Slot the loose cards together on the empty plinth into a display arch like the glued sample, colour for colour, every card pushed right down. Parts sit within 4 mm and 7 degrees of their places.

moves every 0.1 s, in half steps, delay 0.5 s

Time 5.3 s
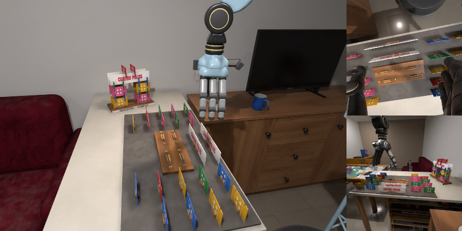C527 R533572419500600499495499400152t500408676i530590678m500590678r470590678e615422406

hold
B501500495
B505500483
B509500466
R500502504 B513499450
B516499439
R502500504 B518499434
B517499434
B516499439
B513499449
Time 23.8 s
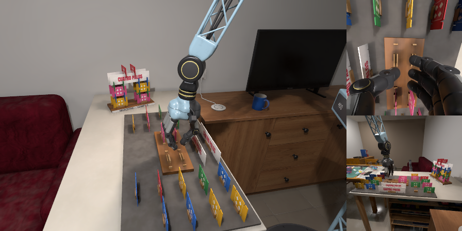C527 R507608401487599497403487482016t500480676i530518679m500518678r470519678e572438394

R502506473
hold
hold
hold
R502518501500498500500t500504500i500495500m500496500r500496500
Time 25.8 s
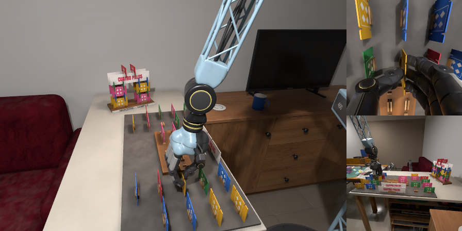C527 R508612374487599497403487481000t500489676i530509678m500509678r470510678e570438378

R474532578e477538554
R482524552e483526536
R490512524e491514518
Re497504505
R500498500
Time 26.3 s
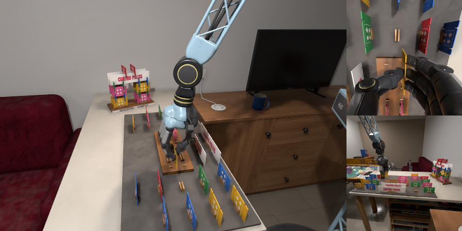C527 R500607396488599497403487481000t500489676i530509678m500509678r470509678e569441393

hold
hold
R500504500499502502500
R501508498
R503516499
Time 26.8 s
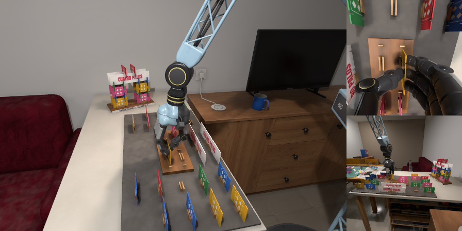C527 R497611406487599497403487481000t500489676i530509678m500509678r470509678e567444399

R500520500500502500500
R500520500
R500516500
hold
R500504500
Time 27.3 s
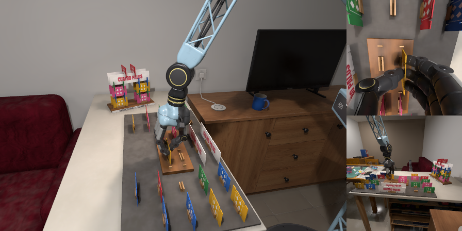C527 R497613406486599496403486482000t500489676i530509678m500509678r470509678e566445399

R500502500
hold
hold
Rt500506498i500496499m500497499r500497499
Rt500499500i500499500m500499500r500499500
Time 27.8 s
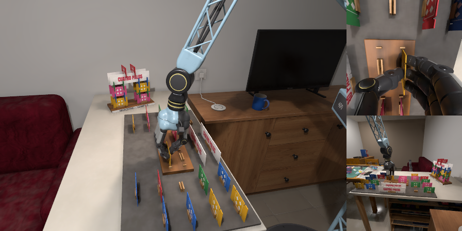C527 R497616406486599496402486483000t500489676i530509678m500509678r470509678e565447399

Ri500501500m500501500r500501500
hold
Rt500500499i500501500m500501500r500501500
Rt500499500i500502500m500502500r500502500
Rt500495500i500506500m500506500r500505500
Rt500491500i500508500m500508500r500508500
Rt500493500m500506500r500506500
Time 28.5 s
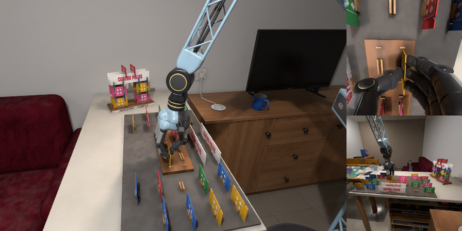C527 R497616406486599496402486483000t500487676i530510678m500510678r470511678e564447399

Rt500496500
hold
hold
R500482500
R500454500
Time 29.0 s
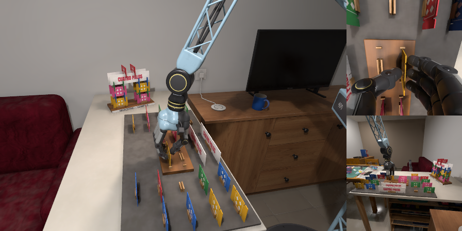C527 R497616406486599496402486483012t500482676i530516678m500516678r470516678e564447399

R510432487
R525430463
R541450432
R558476404
R571500386
R574512381
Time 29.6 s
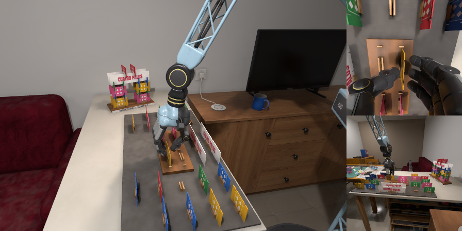C527 R497609405486599497402486483016t500479676i530518679m500518678r470518678e569442398

R573518383
R572522385499498497500
R571524386
R566526391
R554526411500500500500
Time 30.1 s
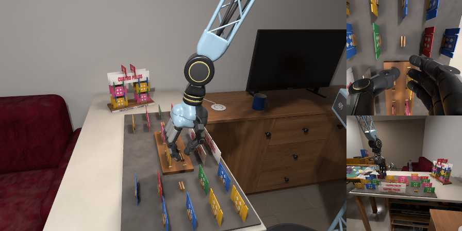C527 R512603381486599497403486483016t500479676i530518679m500518678r470518678e576432382

R537526438
R522520467
R510510487
hold
hold
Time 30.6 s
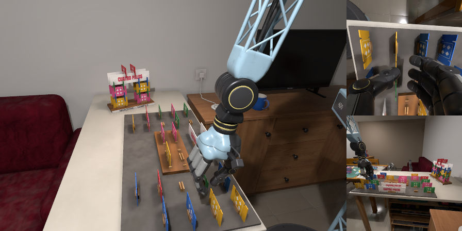C527 R529609354487599497403486482016t500479676i530518679m500518678r470518678e578431362

hold
hold
hold
R500518500t500503500i500495499m500496500r500496500
R500534500t500505500i500494499m500495500r500495500
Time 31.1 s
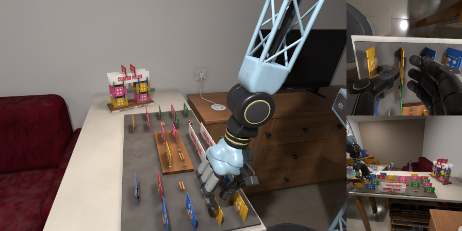C527 R533612350487599497403487482016t500479676i530518679m500518678r470518678e577432358

R500540500i500494500m500495500r500495500
R498530499t500505500i500495500m500494500r500494500
R500518500t500505500i500495500m500494500r500494500
R500510500t500505500i500495500m500494500r500494500
Rt500505500i500496500
R502496501t500502499i500499499m500498499r500499499
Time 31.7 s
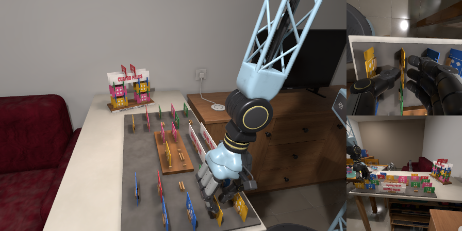C527 R532617350487599497402487482008t500483676i530513678m500514678r470514678e572436358

R500472500t500506497i500497498m500497498r500497498
R499444502t500510495i500495497m500494497r500494497
R497410510t500511495
R494394522i500494498r500494498
R484404546m500494498
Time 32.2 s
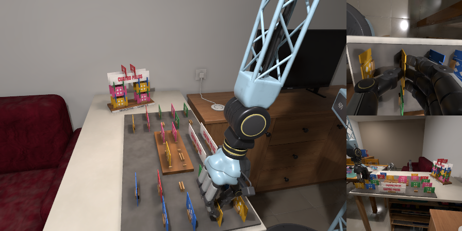C527 R533620350487599497403487482000t500487676i530509679m500509679r470509679e570438358

R474434573
R464480598
R459516611
R457536614
R458540615
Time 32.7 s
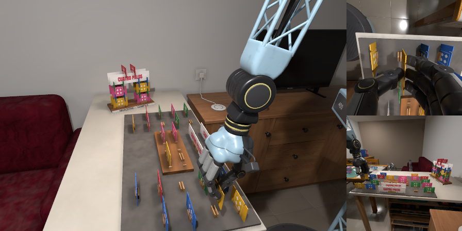C527 R531599354486599497403486482000t500488675i530508678m500508678r470508678e587424363

R458540615e459542576
R459540613
R460536604
R467532592
R476524570
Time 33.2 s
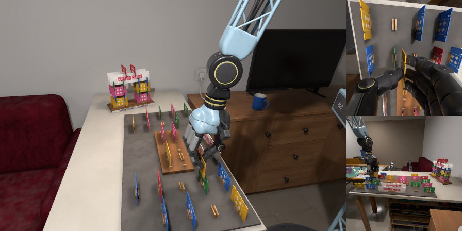C527 R520601381487599496403487482000t500488675i530508678m500508678r470508678e581428382

R484518546
R490508524
hold
hold
hold
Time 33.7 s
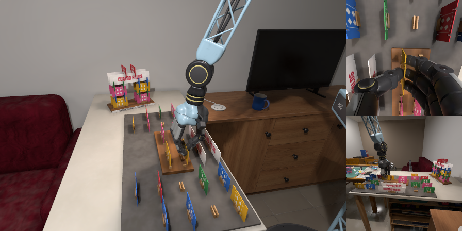C527 R511610405487599496402487482000t500488675i530508678m500508678r470508678e573438399

R501504498
R501510498500498500500
R501516498
R500518500
R499518502
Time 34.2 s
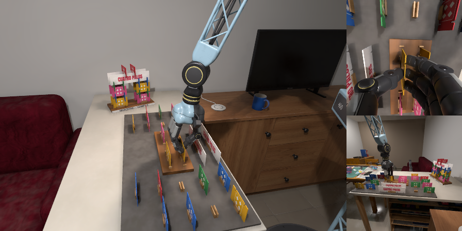C527 R510611408487599496403486482000t500488675i530508678m500508678r470508678e572440401

R500516500
R500510500
hold
hold
Rt500508497i500496498m500495498r500496498
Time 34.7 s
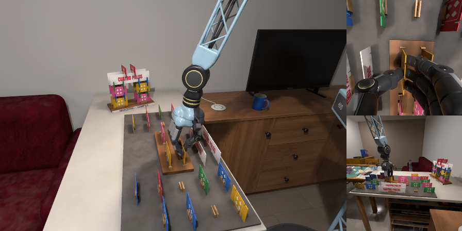C527 R510615408487599496403486481000t500488675i530508678m500508678r470508678e570442402

Rt500503499i500499499m500498499r500498499
Rt500499500i500501500m500501500r500501500
hold
Rt500499500i500501500m500501500r500501500
Rt500499500i500501500m500501500r500501500
Rt500497500i500503500m500503500r500503500
Rt500492500i500507500m500508500r500508500
Ri500508500m500508500r500508500
Rt500495500i500506500
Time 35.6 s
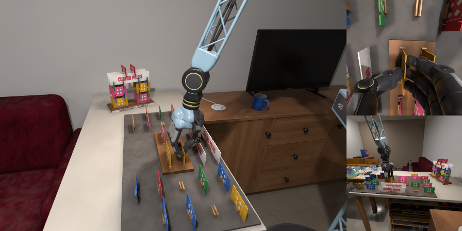C527 R510616408487599496403486481000t500486676i530510678m500510678r470510678e569443402

Rt500499500
hold
R500496500
R500472500
R502446497
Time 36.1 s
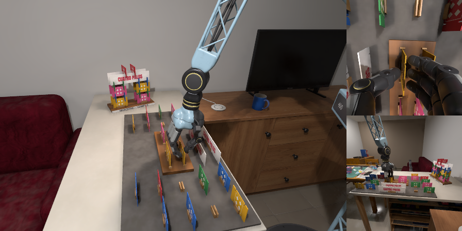C527 R510616408487599496403486481015t500479676i530517678m500518678r470518678e569443402

R503438476
R503452448
R503476410
R505492384
R508504367
R506510366
